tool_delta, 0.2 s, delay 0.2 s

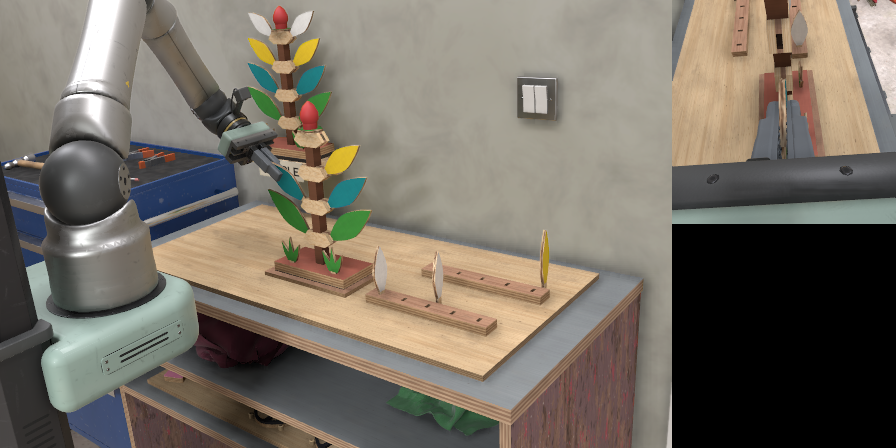R -143 386 1413, 63 57 -54, -65 -1 -76, 4. Base. Camera 593, -3 33 94, 100 8 0

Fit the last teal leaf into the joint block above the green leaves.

R500500512500500500496 B500500500
